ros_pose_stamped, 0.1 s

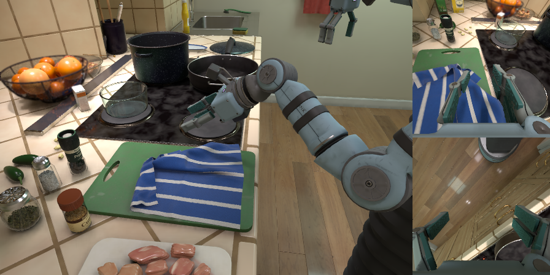R 553 -212 1126, 0 0 -100, 0 100 0, 120. L 524 381 1044, 72 37 -58, 54 -83 13, 47. Camera 23 690 1376, 69 -47 -55, -58 -82 -2
right_pose: {position: {x: 0.5529, y: -0.2117, z: 1.1261}, orientation: {x: 0.000, y: -1.000, z: 0.000, w: 0.000}}
right_gripper: {position: 0.1200}
left_pose: {position: {x: 0.5240, y: 0.3811, z: 1.0441}, orientation: {x: -0.844, y: -0.281, z: -0.451, w: 0.071}}
left_gripper: {position: 0.0465}

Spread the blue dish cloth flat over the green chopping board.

right_pose: {position: {x: 0.5529, y: -0.2117, z: 1.1262}, orientation: {x: 0.000, y: -1.000, z: 0.000, w: 0.000}}
left_pose: {position: {x: 0.5389, y: 0.4219, z: 1.0608}, orientation: {x: -0.838, y: -0.287, z: -0.456, w: 0.086}}
left_gripper: {position: 0.0505}
